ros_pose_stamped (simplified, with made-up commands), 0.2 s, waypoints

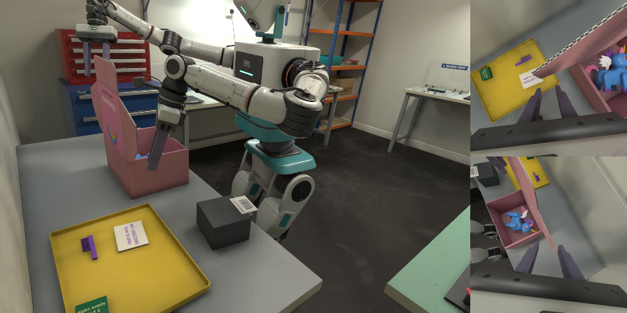R 640 -234 336, 15 34 -93, 92 -40 0, 50. L 537 228 177, 30 -5 -95, -20 -98 -1, 37. Base. Camera 649 922 519, -42 -81 -42, -90 43 6
right_pose: {position: {x: 0.6400, y: -0.2340, z: 0.3365}, orientation: {x: -0.822, y: -0.537, z: -0.160, w: 0.105}}
right_gripper: {position: 0.0497}
left_pose: {position: {x: 0.5373, y: 0.2281, z: 0.1771}, orientation: {x: 0.983, y: -0.098, z: 0.156, w: 0.010}}
left_gripper: {position: 0.0366}
base: {forward: 0.0000, left: 0.0000, turn_left: 0.000}

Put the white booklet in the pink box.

right_pose: {position: {x: 0.6399, y: -0.2339, z: 0.3363}, orientation: {x: -0.822, y: -0.537, z: -0.160, w: 0.104}}
left_pose: {position: {x: 0.5532, y: 0.2735, z: 0.1588}, orientation: {x: 0.980, y: -0.067, z: 0.187, w: 0.007}}
base: {forward: -0.0001, left: 0.0000, turn_left: 0.000}
